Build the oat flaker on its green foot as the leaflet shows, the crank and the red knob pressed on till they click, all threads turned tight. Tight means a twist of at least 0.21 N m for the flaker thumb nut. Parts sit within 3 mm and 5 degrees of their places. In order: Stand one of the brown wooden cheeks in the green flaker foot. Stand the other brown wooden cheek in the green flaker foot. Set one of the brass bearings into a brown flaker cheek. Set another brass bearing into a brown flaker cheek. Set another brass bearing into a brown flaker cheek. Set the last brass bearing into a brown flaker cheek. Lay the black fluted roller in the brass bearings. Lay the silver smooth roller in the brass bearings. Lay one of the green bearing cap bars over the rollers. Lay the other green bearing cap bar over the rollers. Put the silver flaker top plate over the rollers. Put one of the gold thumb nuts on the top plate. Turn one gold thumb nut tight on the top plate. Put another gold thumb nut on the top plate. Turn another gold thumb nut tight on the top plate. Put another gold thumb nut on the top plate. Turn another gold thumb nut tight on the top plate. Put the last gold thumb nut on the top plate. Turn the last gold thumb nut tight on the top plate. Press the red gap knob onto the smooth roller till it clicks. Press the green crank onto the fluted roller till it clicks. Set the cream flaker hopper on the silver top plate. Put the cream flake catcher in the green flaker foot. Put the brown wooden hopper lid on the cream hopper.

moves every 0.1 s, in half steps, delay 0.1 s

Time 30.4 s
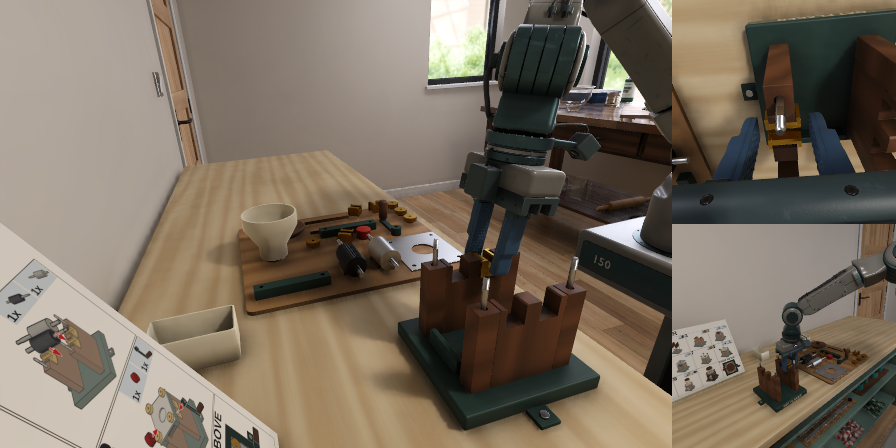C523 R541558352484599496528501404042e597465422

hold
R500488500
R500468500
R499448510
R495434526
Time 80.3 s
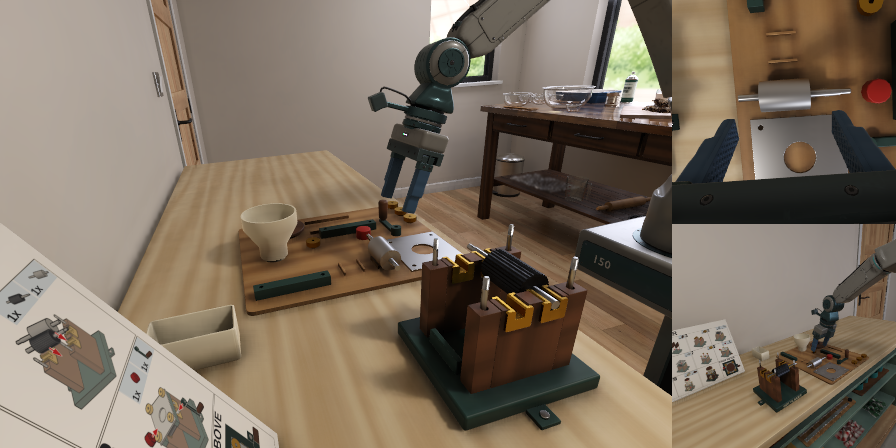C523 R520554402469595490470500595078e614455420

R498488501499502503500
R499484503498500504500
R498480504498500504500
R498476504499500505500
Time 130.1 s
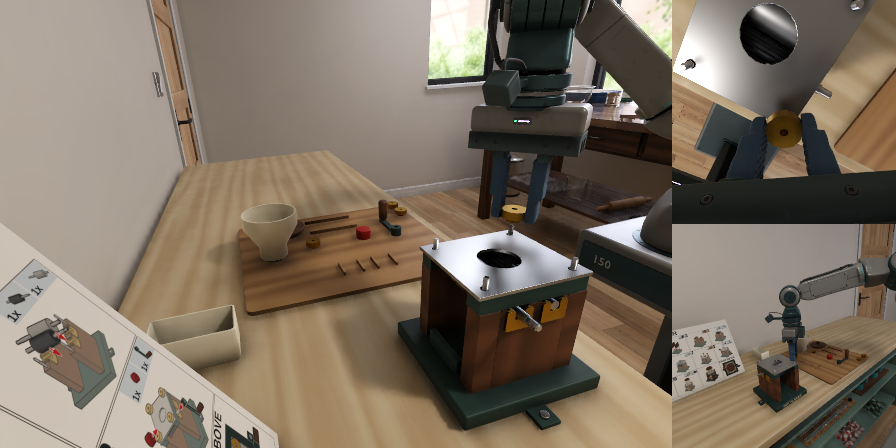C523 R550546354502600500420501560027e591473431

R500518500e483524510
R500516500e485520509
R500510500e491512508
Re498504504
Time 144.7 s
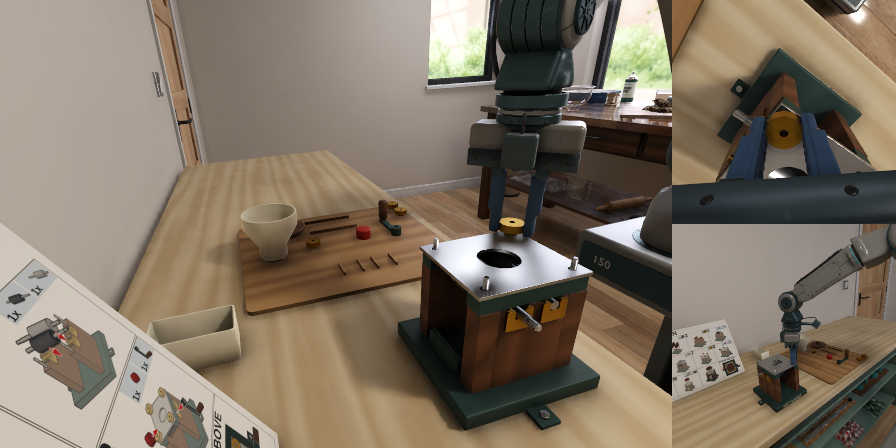C523 R549549355500600500572500431027e614452403

R504500500499622498500
R504500500499622498500
R504500500499622498500
R503500501499622498500e506498487
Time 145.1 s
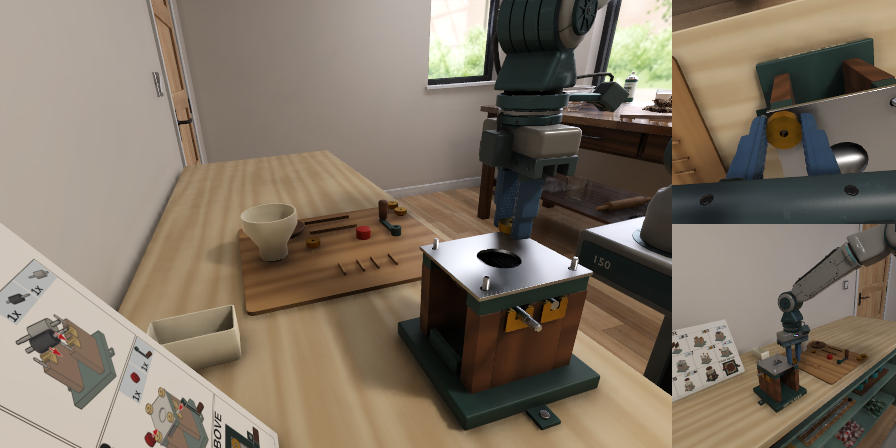C523 R549549354500600500493500400027e616451398

R503500501499622498500
R503500501497620499500
R503500501498620501500
R503500501500622500500
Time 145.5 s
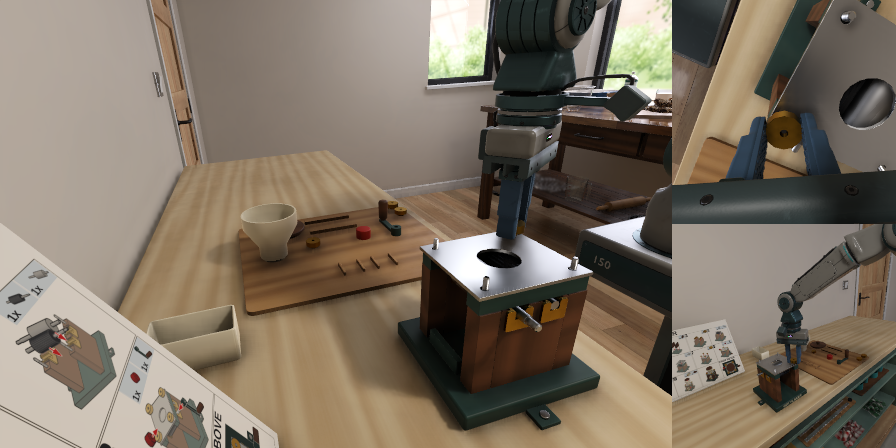C523 R549549354501600500419501441027e618451395

R503500501500622500500
R503500501500622500500
R503500501500622500500
R501500502500620500500e504498495
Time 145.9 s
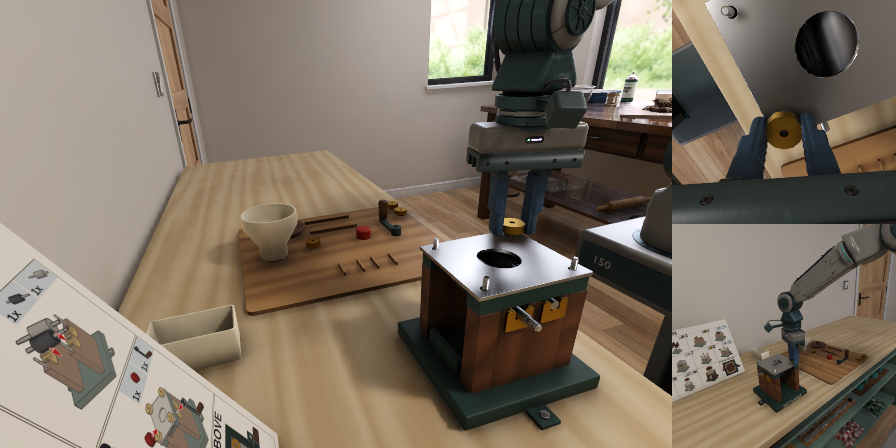C523 R549549354501600500403501525027e619450392

R501500502500610500500
R501500502500594500500
R501500502500558500500
hold
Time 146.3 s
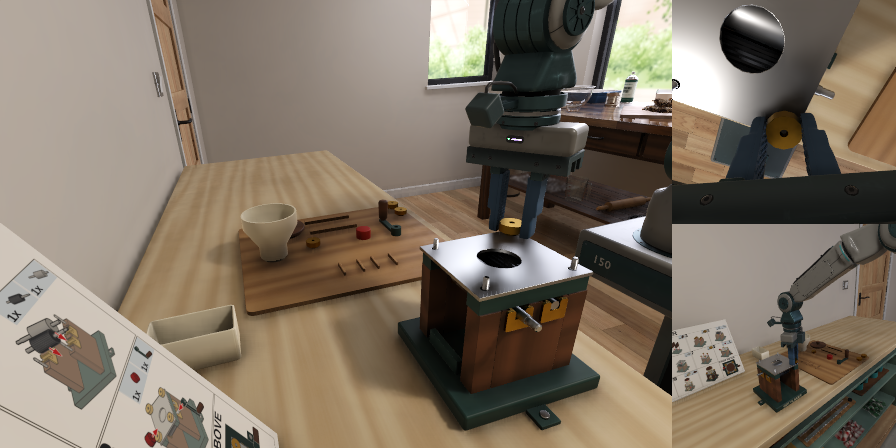C523 R549549354501600500438500578027e619450390

hold
hold
R503500501500464500510
R503500501500428500500
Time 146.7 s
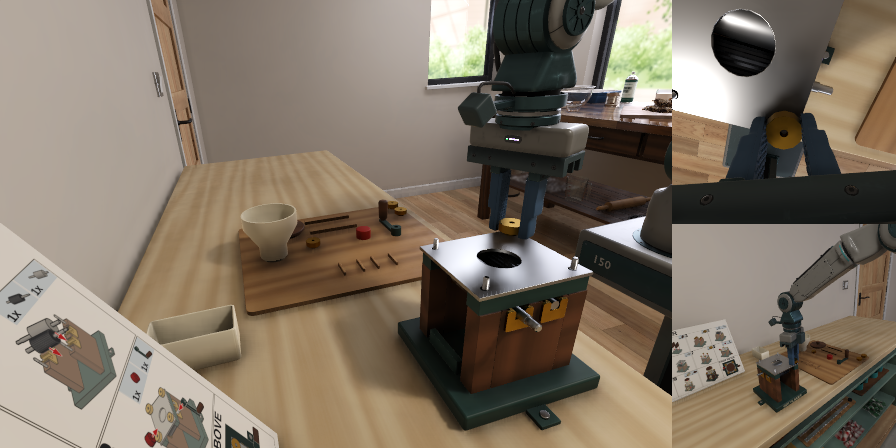C523 R549549354501600500432500573031e619450391

R503500501500402500500
R500498500500392500500
R499500498500388500500
R500500500500388500500
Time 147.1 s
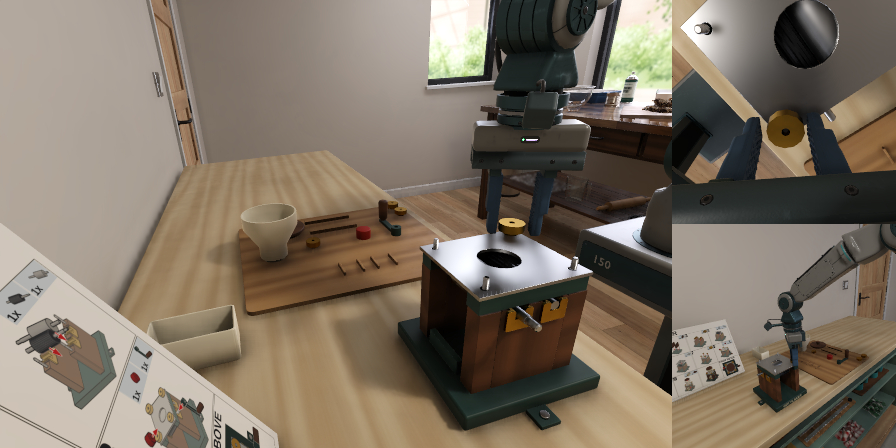C523 R550549354501600501400501507037e619450392

R500500500500388500500e493502519
R500500500500388500500
R501500502500388500500
R502500499500388500500
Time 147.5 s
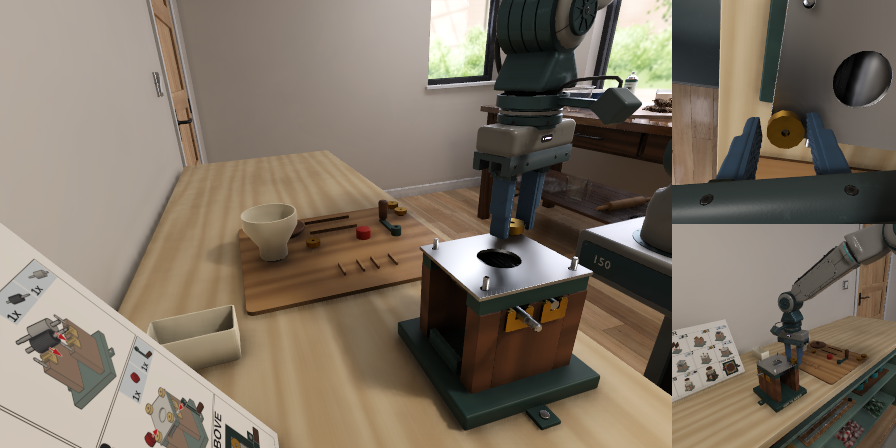C523 R550549355500600500426500433037e618451395

R500500500500388500500
R498500501502388499500
R501500502502388499500e489504521
R503498501500388500500
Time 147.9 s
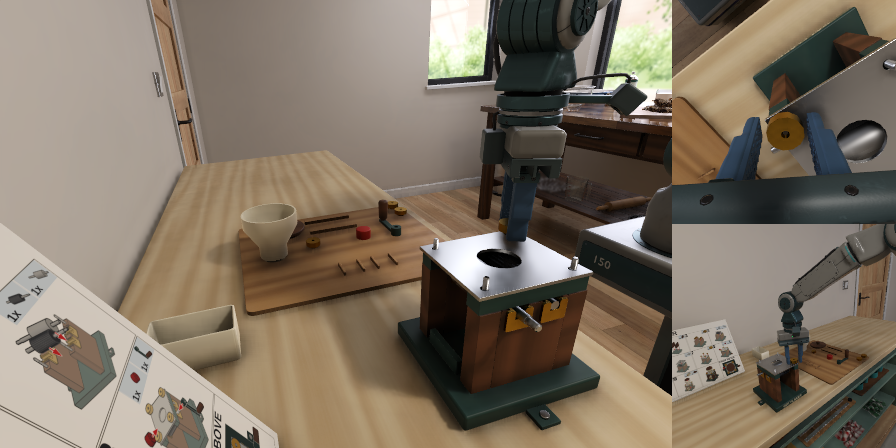C523 R550549355500600500499500400037e616451398

R501500502500388500500
R500500500500388500500
R500500500500388500500
R498500501500388500500e485508525
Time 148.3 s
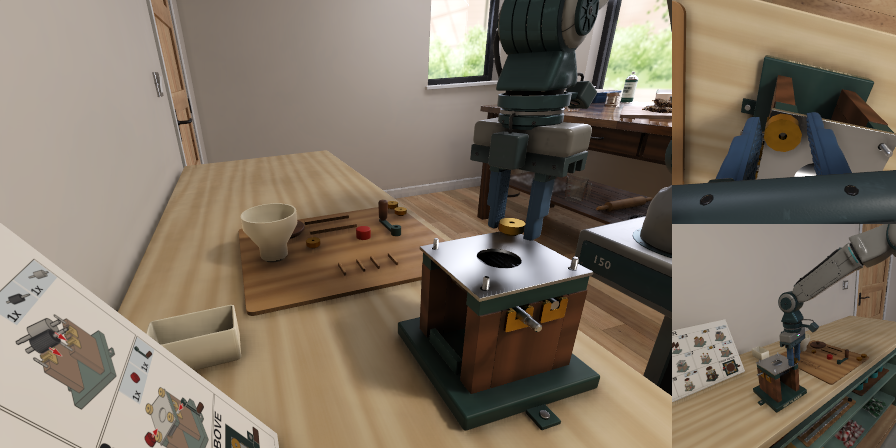C523 R550549355500600500572500430037e615452402

R498500501500388500500
R498500501500388500500
R501500502500388500500
R500500500500390500500e477516535
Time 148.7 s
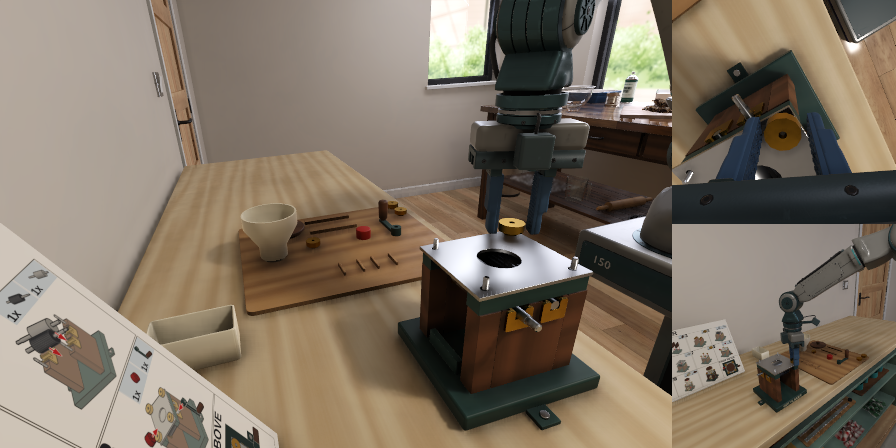C523 R550549355501600499600499504037e611454408

R498500501500398500500
R498500501500412500500
R500500500500448500500
R502500499500480500500
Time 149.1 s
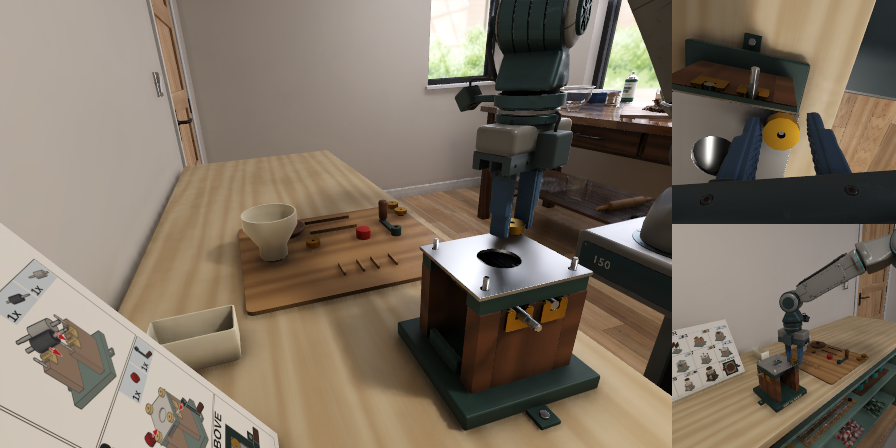C523 R550549355501600499581499559037e607457413

R500500500
hold
R500500500500508500463
R500500500500536500500
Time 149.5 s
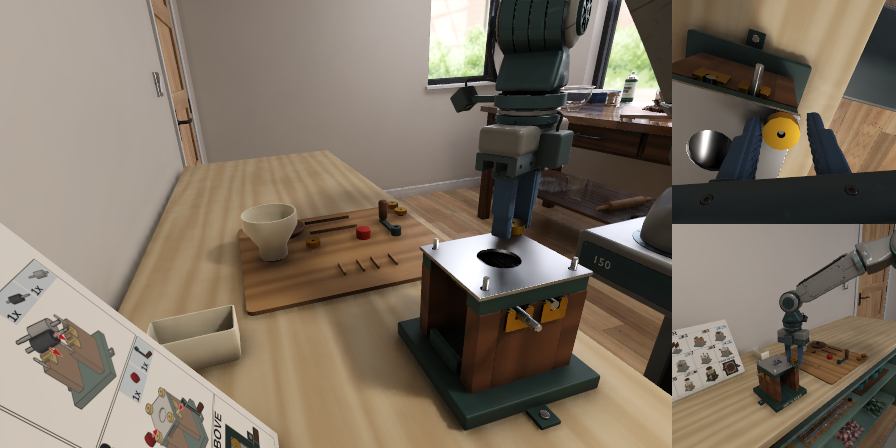C523 R549549355501600499580500560027e607457414

R504500500502570499500
R504500500500596500500
R504500500500608500500e522484470
R504500500500612500500
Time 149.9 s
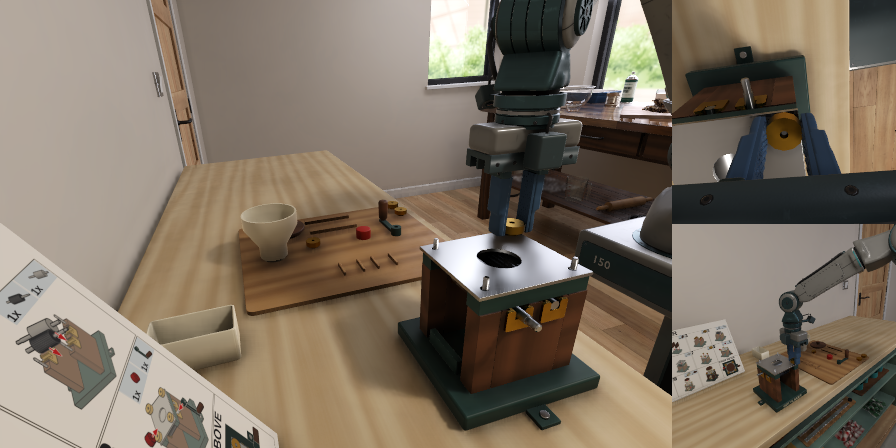C523 R549549355501600499600499503027e611454408

R503500501500614500500
R503500501500614500500
R502500499500614500500
R502500499500614500500
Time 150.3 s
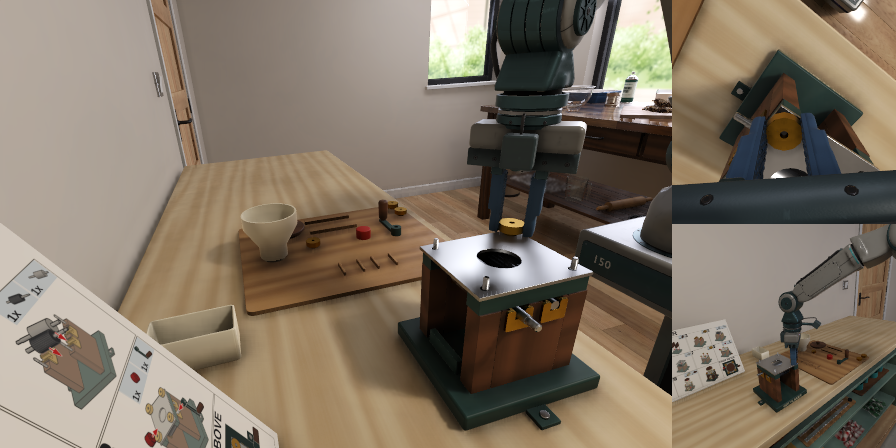C523 R550549355500600500571500430027e614452402

R502500499500614500500
R502500499500612500500e508498486
R502500499500612500500
R500500500500612500500
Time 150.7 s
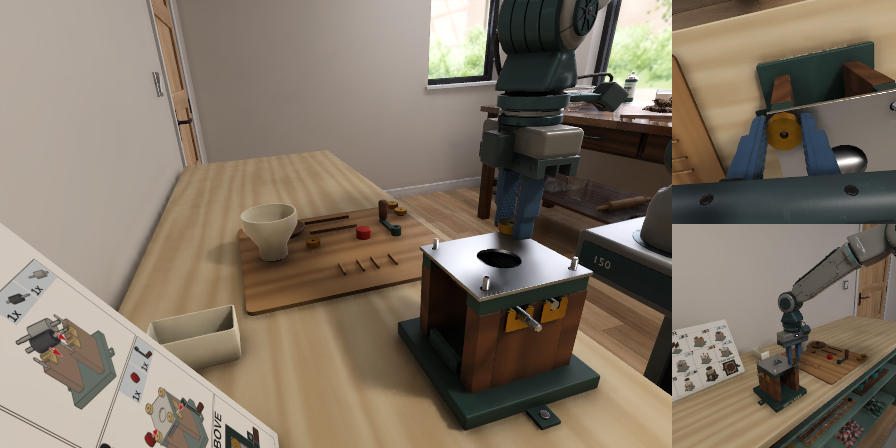C523 R550549354500600501497501400027e616451398

R500500500498612501500
R500500500498612501500
R500500500498612501500
R501500502498612501500
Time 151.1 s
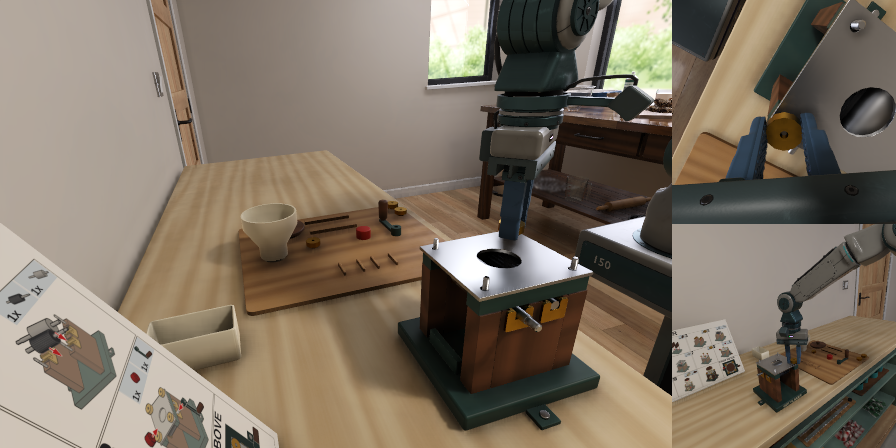C523 R550549354501600501425501433027e618451395

R499500503498614501500
R499500503498614501500
R499500503500612500500
R500500504500612500500
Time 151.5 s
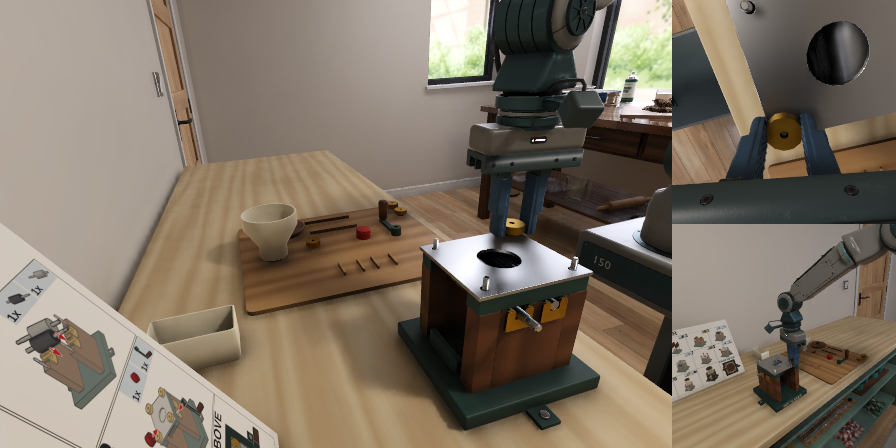C523 R549549354501600500400501509027e619451392

R502500503500612500500e504498495
R502500503500602500500
R502500503500586500500
R502500503500554500500
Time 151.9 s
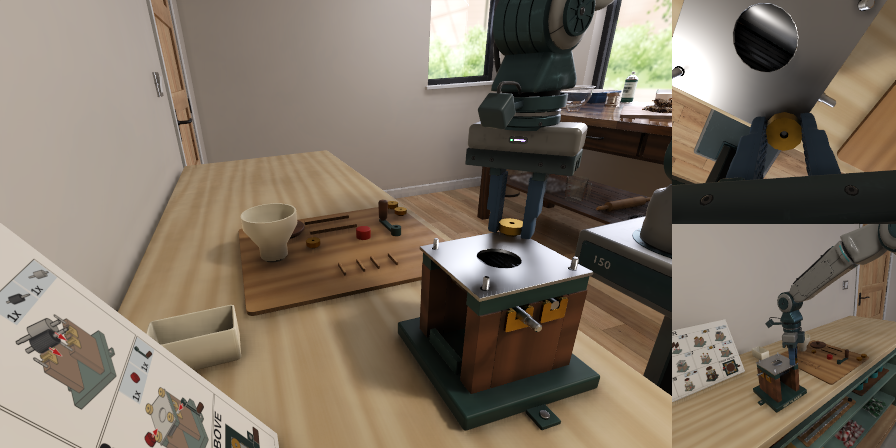C523 R549549354501600500432500573027e619450390

hold
hold
hold
R504500502500464500510
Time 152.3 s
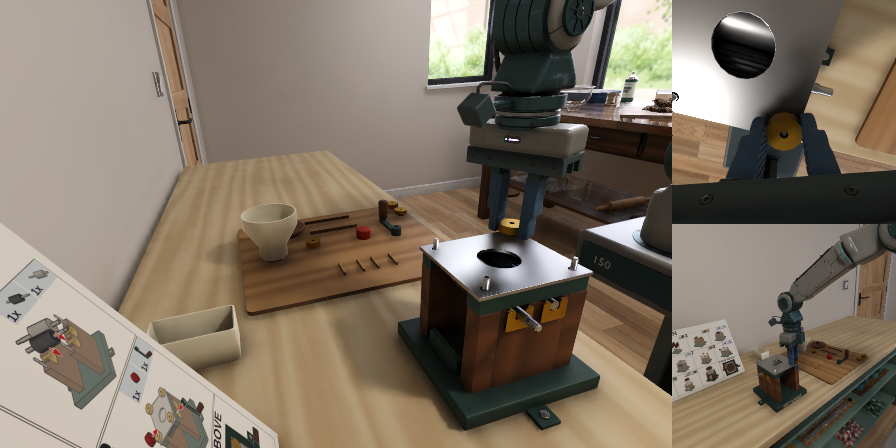C523 R549549354501600500439500579027e620450390

R504500502500428500500
R501500502500402500500
R500500500500392500500
R500500500500388500500
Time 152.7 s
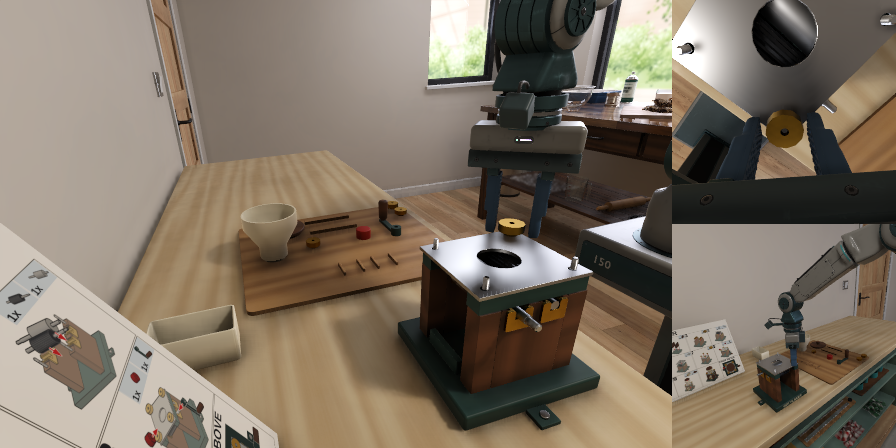C523 R549549355501600500404501528037e619450392

R500500500500388500500e493502516
R500500500500388500500
R500500500500388500500
R503500501500388500500
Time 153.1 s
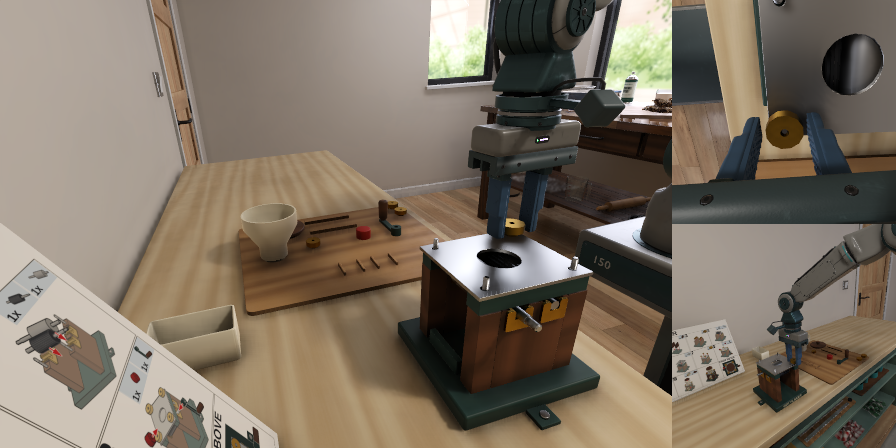C523 R549549355501600500409501458037e618451394

R501500502502388499500
R500500500500388500500e491502517
R500500500500388500500
R501500502500388500500
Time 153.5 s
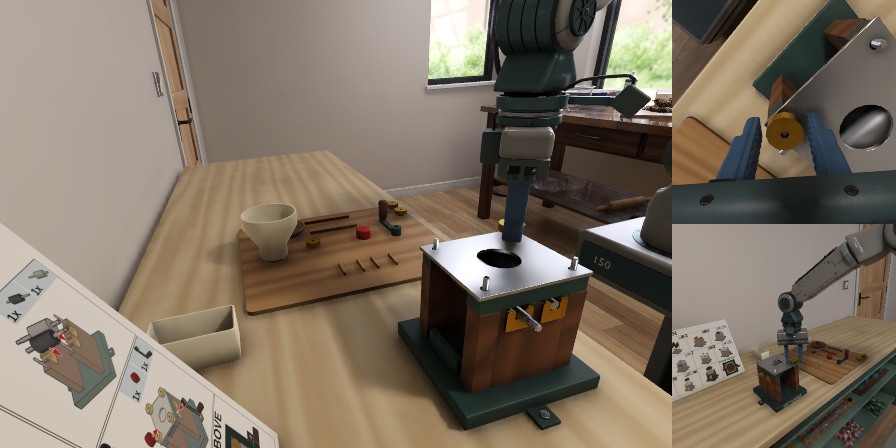C523 R550549355501600500478500403037e617451397

R501500502500388500500
R500500500500388500500e490504522
R500500500500388500500
R498500501500388500500
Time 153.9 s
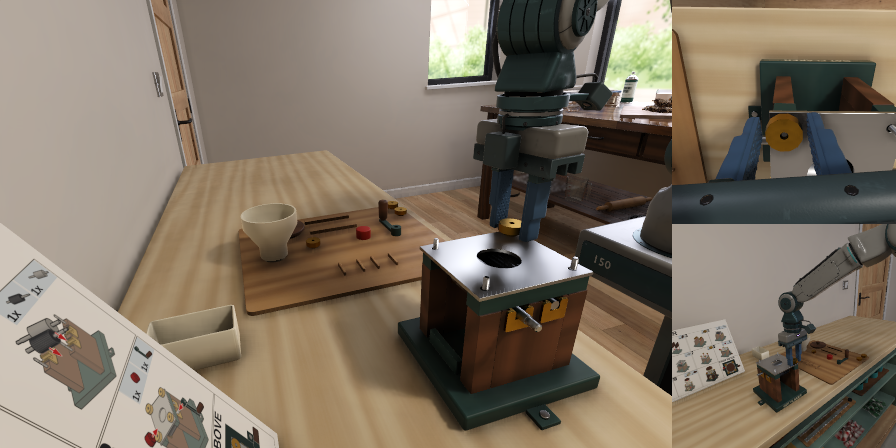C523 R550549355501600500556499417037e615452401

R500498500501388502500
R500500500501388502500e486508527
R501500502500386500500
R499500503502388499500
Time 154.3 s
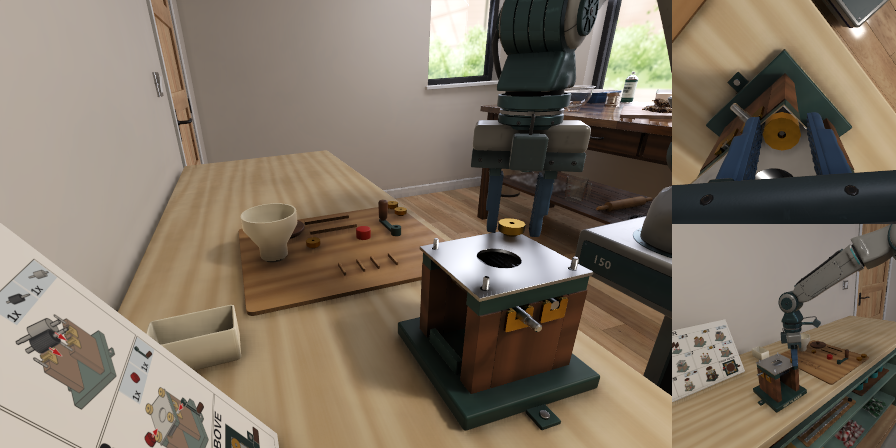C523 R550549355501600500599499484037e612453407

R498500501500390500500
R499500498500398500500
R498500501500412500500e479516531
R500500500500448500500
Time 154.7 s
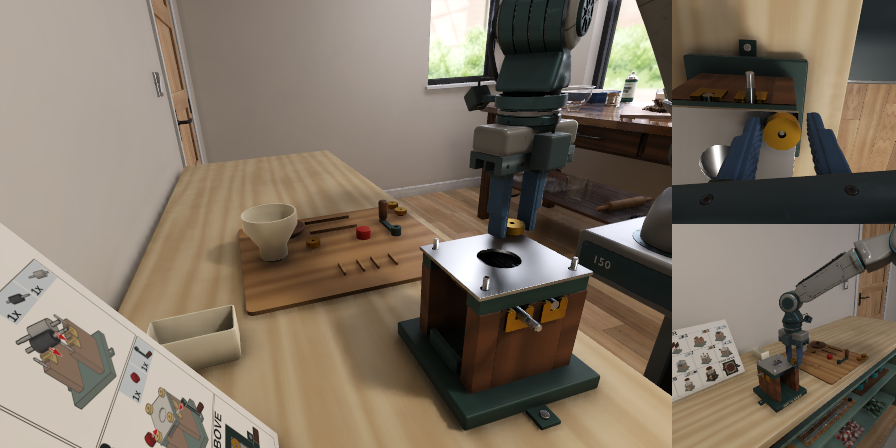C523 R550549355501600500584499554037e608456413

R500500500500482500500
hold
R500500500500500500500
hold
R500500500500506500463
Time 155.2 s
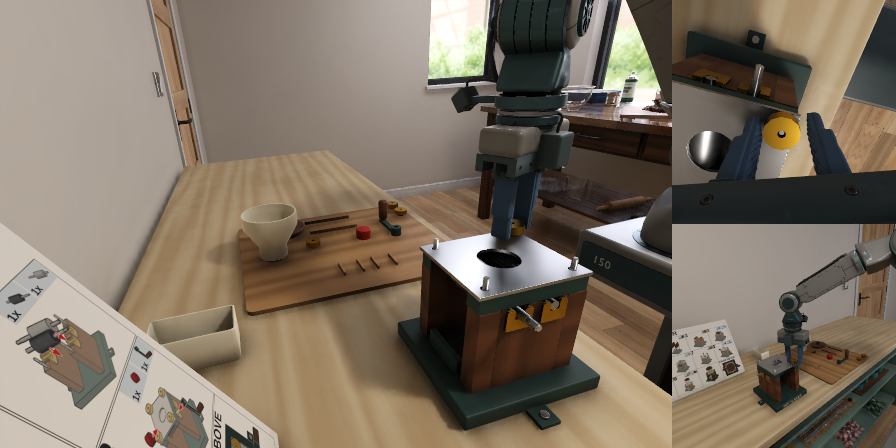C523 R550549355501600500579499561037e607457414

R500500500500534500500
R505500501500566500500
R504500500500590500500
R504500500500602500500
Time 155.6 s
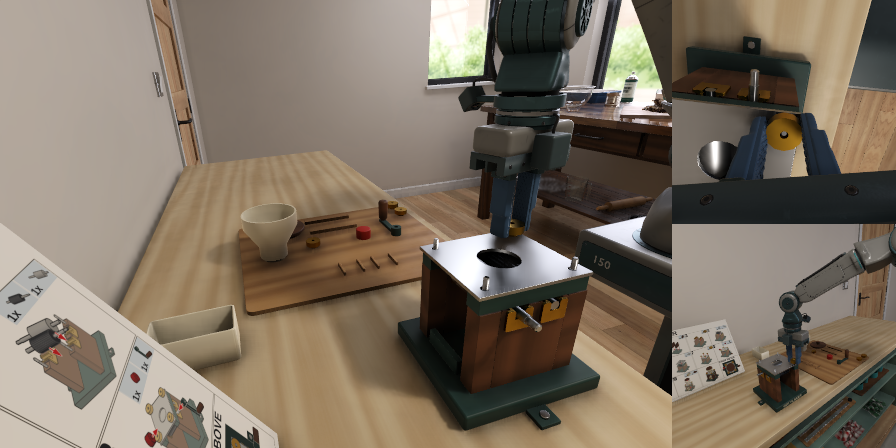C523 R549549355500600500594500534027e610455410

R504500500500608500500
R504500500499610498500
R502500499499610498500e511492479
R502500499499608498500
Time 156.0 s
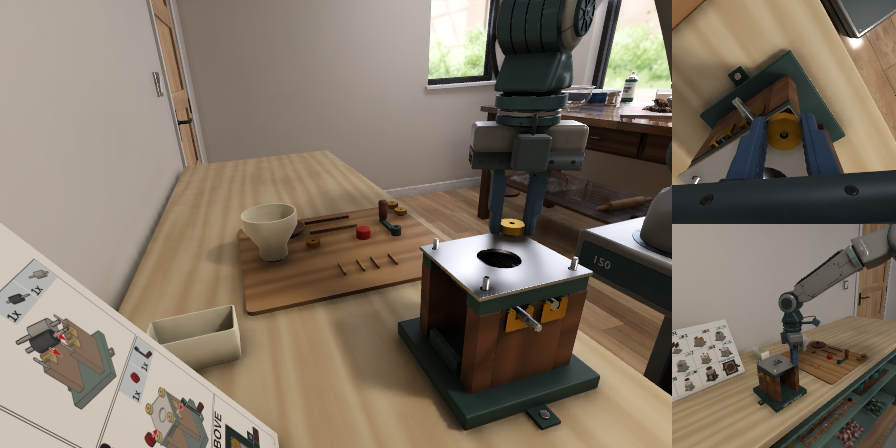C523 R550549355500600500591500458027e613452404

R502500499500608500500
R502500499500608500500
R502500499500608500500
R500500500500608500500
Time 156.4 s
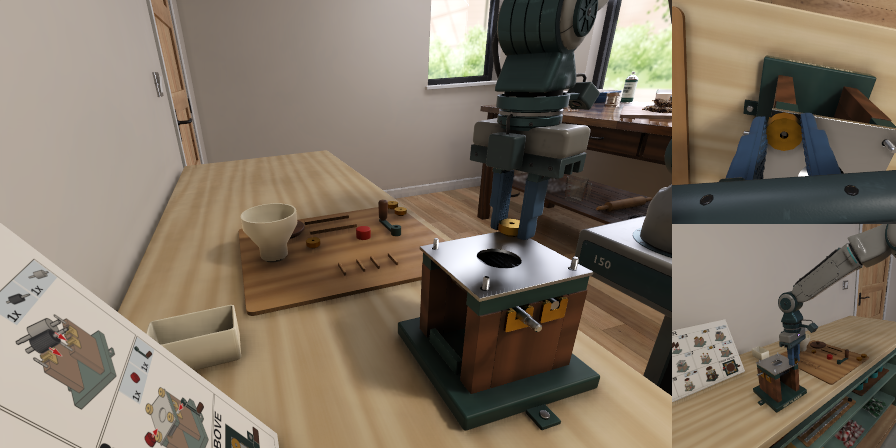C523 R550549355501600500535500406027e616451399

R500500500498608501500
R500500500498606501500
R500500500498598501500e503500493
R500500500498584501500
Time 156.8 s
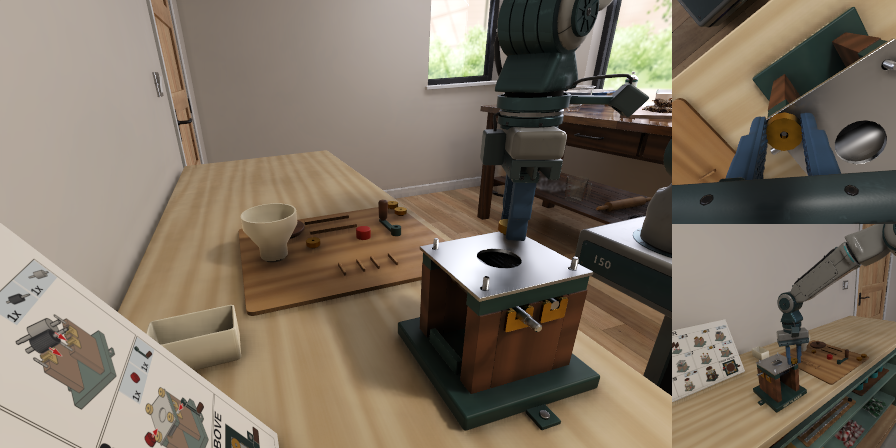C523 R550549354501600501460501408027e617451396

R499500503498552501500
hold
hold
hold
